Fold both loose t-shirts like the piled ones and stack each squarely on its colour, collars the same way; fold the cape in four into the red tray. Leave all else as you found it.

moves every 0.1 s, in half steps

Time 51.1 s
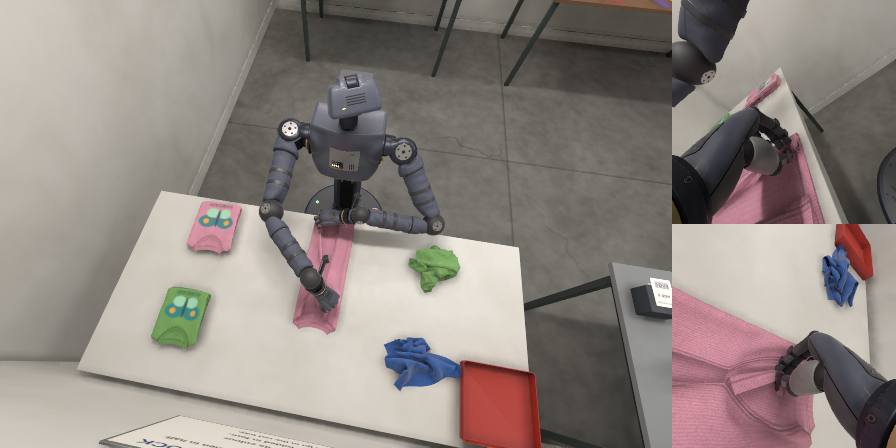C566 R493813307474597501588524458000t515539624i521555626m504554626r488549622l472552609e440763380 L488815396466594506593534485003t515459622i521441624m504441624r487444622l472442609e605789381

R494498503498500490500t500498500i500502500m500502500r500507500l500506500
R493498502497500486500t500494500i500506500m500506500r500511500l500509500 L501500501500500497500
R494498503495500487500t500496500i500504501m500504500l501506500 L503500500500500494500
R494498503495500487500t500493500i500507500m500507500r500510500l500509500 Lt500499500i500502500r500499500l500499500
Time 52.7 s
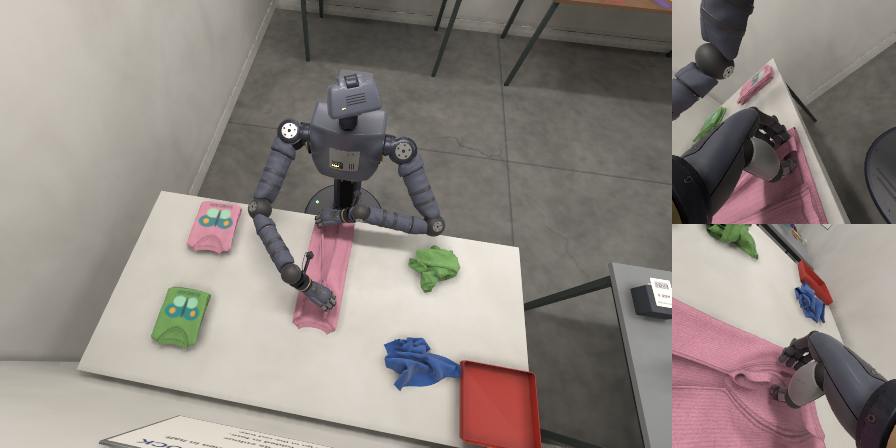C566 R493812308510599491590487458039t515520624i521574626m504574626r488575622l472576610e426774388 L492815395477597504596523484030t515476624i521430625m504430625r487430622l473428609e604786379

R538502492501496493500 L523498496500500492500t500502500i500499500m500499500r500498500l500498500
R541502492500496492500 L525496496500500492500m500499500r500499500
R539502493500498492500t500499500l500501500 L528496496498500493500t500502500i500499500m500499500r500499500l500498500
R531500493500498492500 L530496495498500493500m500499500
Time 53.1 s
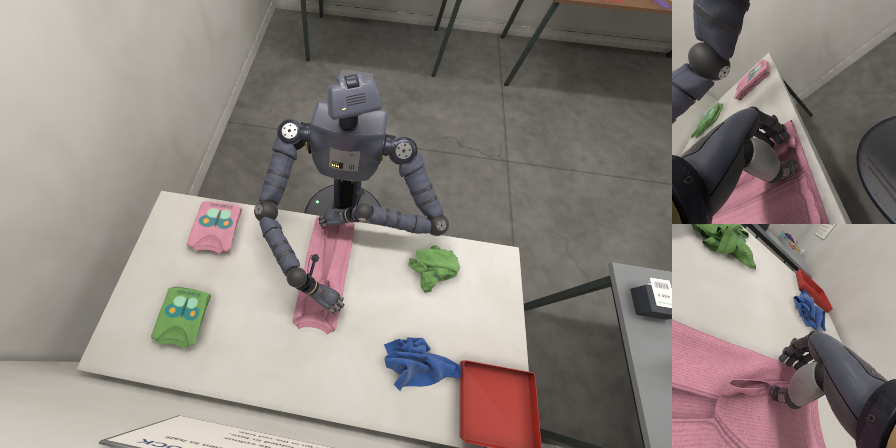C566 R501813306516598492590482460040t515519624i521575626m504575626r488575622l472577610e433775386 L497814395483598503597518484033t515477624i521429625m504429625r487428622l472426609e607783378

R521498495 L529492492500498492500t500502500i500498500m500498500r500498500l500498500
R507488496501506501500 L532484486500494492500
R494474495506514508500 L533474482500488492500t500502500i500498500m500498500r500498500l500498500
R484454493506516511500 L535458475500486492500
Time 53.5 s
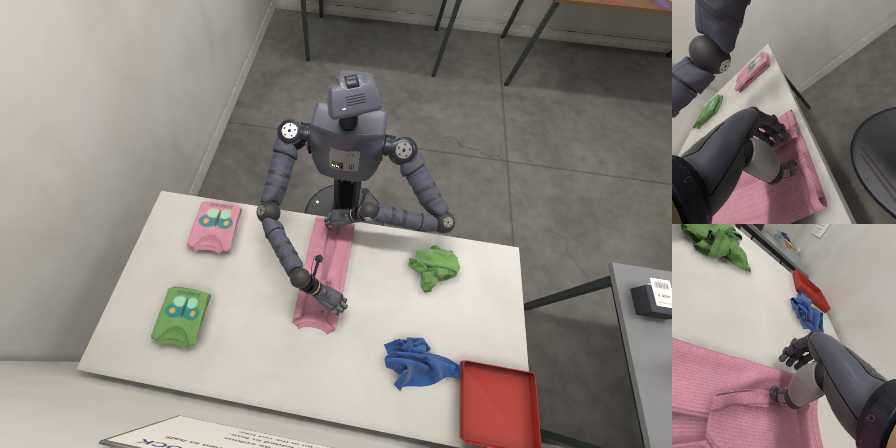C566 R503810305515599493588484456041t514519624i521575626m504575626r488575622l472578610e435773385 L505811392488599502599512489037t515479624i521427626m504427625r487426622l472424609e612778379

R479438491506516511500e485448486 L537444469500484492500t500502500i500498500m500498500r500498500l500498500e527448495
R469428490507518513500 L541434465500484492500
R466424490506516511500 L539434465498486493500
R477450495504510507500 L525456477498492496500
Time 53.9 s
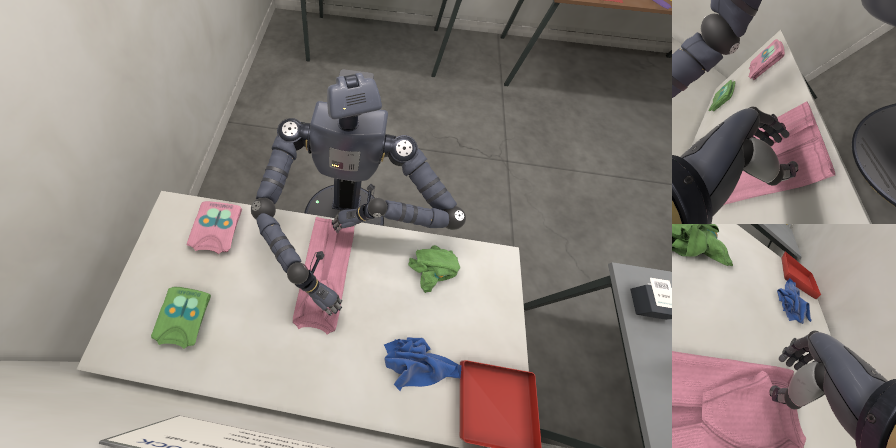C566 R497796303506600496583493445041t514519624i521575626m504575626r488575622l472578610e432762382 L513798384494600500600506500040t515481624i521425626m504425626r487425622l472423609e618767379

R490482499
hold
hold
hold
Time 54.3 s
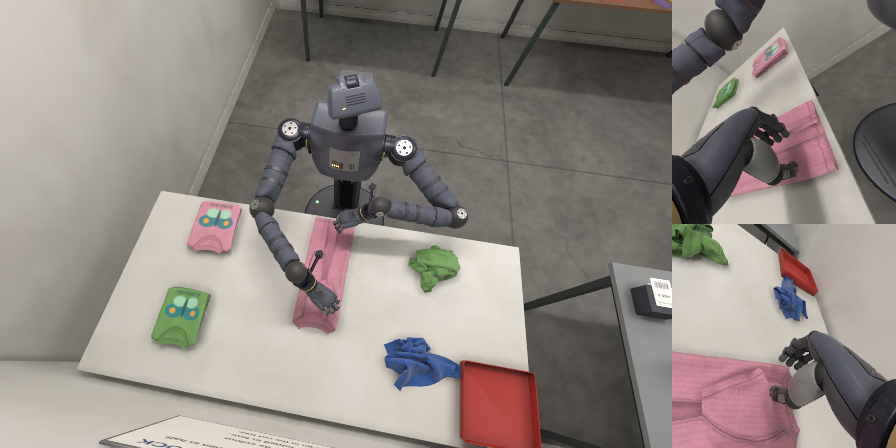C566 R496793303505600497582495443041t514519624i521575626m504575626r488575622l472578610e432760382 L514796383494600500600506501040t515481624i521425626m504425626r487424622l472422609e619766379

hold
R494500492500502500500t501504500i500498500m500499500r500499500l500498500 L488500492501488499500t501497500i500502500m500501500r500502500l500502500
R485502483500506500500t501508499i500495499m500497499r500497500l500496500 L475502482501474499500t501492499i499504499m500502499r500504500l500504500
R482504481500506500500t501502500i500498500m500499500 L471504478500470497500t500498500i500501500m500501500
